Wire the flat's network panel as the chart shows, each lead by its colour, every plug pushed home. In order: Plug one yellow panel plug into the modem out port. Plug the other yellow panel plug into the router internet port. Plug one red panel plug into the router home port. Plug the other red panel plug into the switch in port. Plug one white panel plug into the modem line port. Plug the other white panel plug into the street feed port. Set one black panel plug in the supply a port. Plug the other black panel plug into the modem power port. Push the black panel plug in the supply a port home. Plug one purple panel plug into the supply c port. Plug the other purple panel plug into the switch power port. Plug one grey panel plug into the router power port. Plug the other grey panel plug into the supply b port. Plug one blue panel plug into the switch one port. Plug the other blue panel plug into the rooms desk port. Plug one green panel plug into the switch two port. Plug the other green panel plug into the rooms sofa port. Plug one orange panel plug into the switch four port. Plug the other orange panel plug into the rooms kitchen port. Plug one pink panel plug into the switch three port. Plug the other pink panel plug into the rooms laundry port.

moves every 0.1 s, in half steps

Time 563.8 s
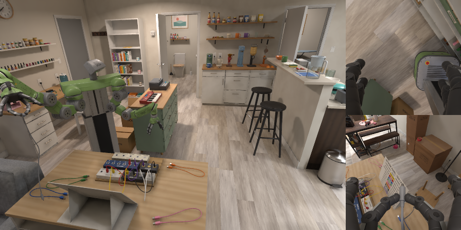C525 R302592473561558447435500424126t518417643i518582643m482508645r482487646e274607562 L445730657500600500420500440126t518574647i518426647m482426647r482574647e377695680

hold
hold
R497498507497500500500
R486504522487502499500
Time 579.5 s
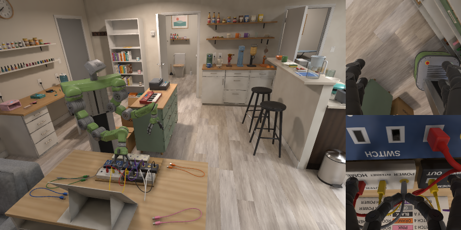C525 R394728522492586450599500484126t518417642i518582643m482509647r482491648e337698593 L445730657500600500420500440126t518574647i518426647m482426647r482574647e377695681

hold
hold
R497500502
hold
hold
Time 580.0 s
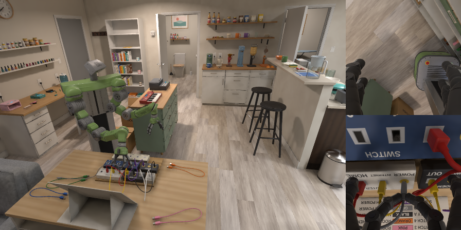C525 R394728523492586450599500484126t518417642i518582643m482509647r482491647e336698593 L445730657500600500420500440126t518574647i518426647m482426647r482574647e377695681

R498500501
hold
Rm500490494r500510493
Rm500486491r500513492
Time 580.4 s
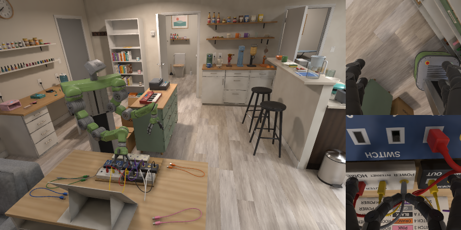C525 R394728523492586450599500484126t518417642i518582643m482509646r482490646e337698593 L445730657500600500420500440126t518574647i518426647m482426647r482574647e377695681

hold
Rr500513493
Rm500487493
Rr500512493
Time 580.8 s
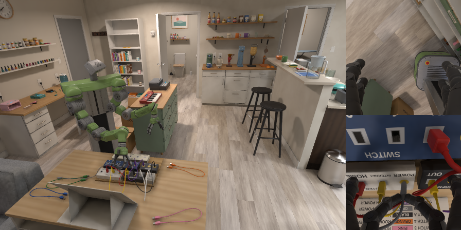C525 R394728523492586450599500484126t518417642i518582643m482508644r482490646e336698593 L445730657500600500420500440126t518574647i518426647m482426647r482574647e377695681

hold
hold
hold
hold
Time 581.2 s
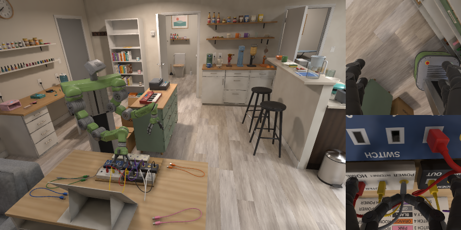C525 R394728523492586450599500484126t518417642i518582643m482508644r482490645e336698593 L445730657500600500420500440126t518574647i518426647m482426647r482574647e377694681

hold
hold
R499502496
R500506493
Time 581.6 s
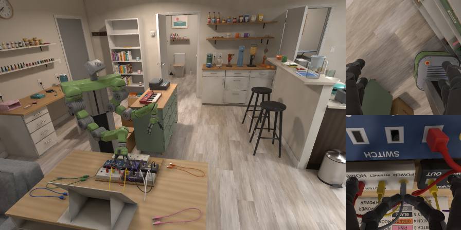C525 R394728522492586450599500484126t518417642i518582643m482508644r482489645e337698593 L445730657500600500420500440126t518574647i518426647m482426647r482574647e377695681

R500508493
R498512497
R497514500
R497516500
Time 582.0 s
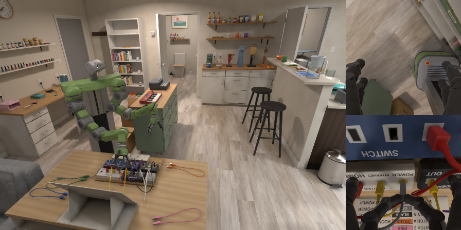C525 R394729522492586449599499484126t518417642i518582643m482507643r482489644e337698593 L445730657500600500420500440126t518574647i518426647m482426647r482574647e377695681

hold
R497514500
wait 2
R497516500
R499520498
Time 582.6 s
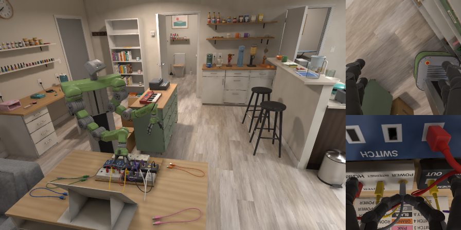C525 R394729521492586449599499484126t518417642i518582643m482507643r482489644e337698593 L445730657500600500420500440126t518574647i518426647m482426647r482574647e377695680

R500524500
R498526501
R497528500
R497530500
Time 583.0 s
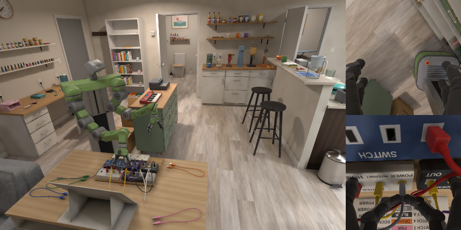C525 R394730521492585448599499483126t518417642i518582643m482507642r482489643e337698593 L445730657500600500420500440126t518574647i518426647m482426647r482574647e377695680

R497530500
hold
hold
hold
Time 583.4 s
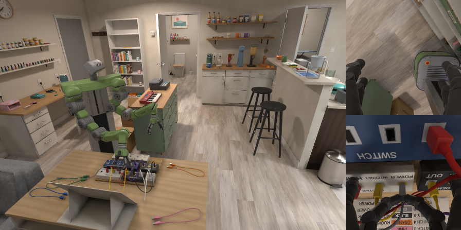C525 R394731521492585448599499483126t518417642i518582643m482507643r482489643e337698593 L445730657500600500420500440126t518574647i518426647m482426647r482574647e377695680

R497518502
R497514502
R497510502
R497506502
R497504502
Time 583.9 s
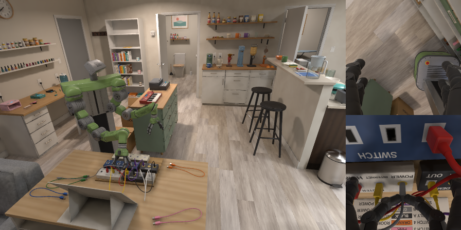C525 R394730521492586449599500484126t518417642i518582643m482507643r482489644e337698593 L445730657500600500420500440126t518574647i518426647m482426647r482574647e377695680

hold
hold
Rm500516501r500488499
Rm500515500r500487498
Rm500514499r500488497
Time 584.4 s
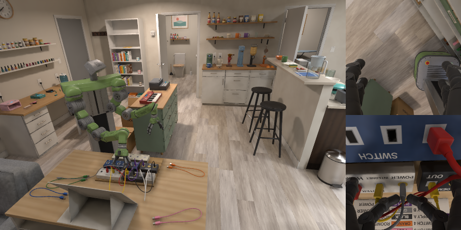C525 R394731521492586450599500484126t518417642i518582643m482517643r482483643e337698593 L445730657500600500420500440126t518574647i518426647m482426647r482574647e377695681

Rm500508501r500493501
R498498501m500500503r500501504
Rm500496503r500504504
Rm500495502r500505503
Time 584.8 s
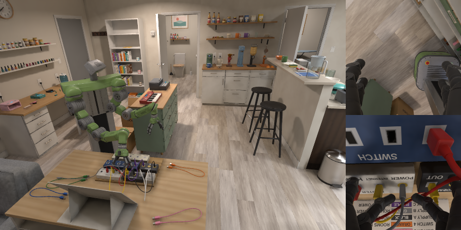C525 R394731521492586450599500484126t518417643i518582643m482522646r482478645e337698593 L445730657500600500420500440126t518574647i518426647m482426647r482574647e377694681

hold
Rr500502501
Rm500499500
hold
hold
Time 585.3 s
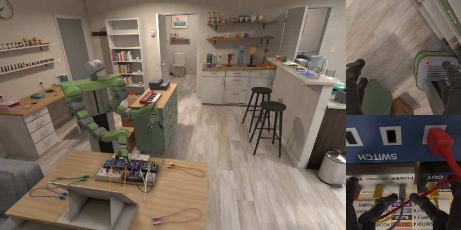C525 R394731521492586450599500484126t518417643i518582643m482518646r482482647e337698593 L445730657500600500420500440126t518574647i518426647m482426647r482574647e377694681

R500482510
R501464522
R503440535
R504424544
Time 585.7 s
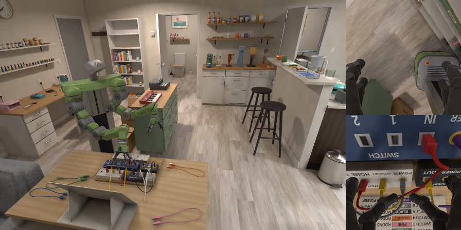C525 R395723526492586450599499484126t518417642i518582643m482518646r482482647e337697594 L445730657500600500420500440126t518574647i518426647m482426647r482574647e377694681

R507402554
R502388558
R485376545e516444508
R465374530501498502500
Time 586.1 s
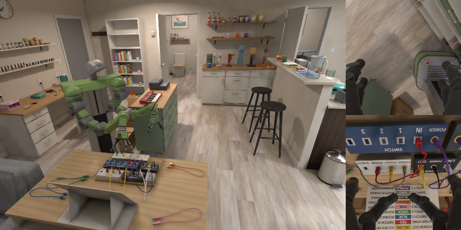C525 R394700536493586450599499484126t518417642i518582643m482518646r482482647e340689597 L445730657500600500420500439126t518574647i518426647m482426647r482574647e377694681

R446378517496492505500
R429392511488484511500
R424414508476468522500e450480533 Le502502499
R423436506466456534500e446520541
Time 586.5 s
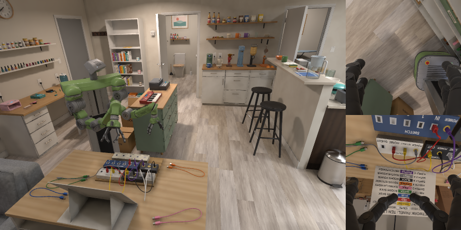C525 R381680538494579439600508501126t518417642i518582643m482518646r482482647e334680601 L445730657500600500420500440126t518574647i518426647m482426647r482574647e377694681

R418452499458452545500
R410464498457456550500
R398474492459462556500e437576535
R387486490463470561500
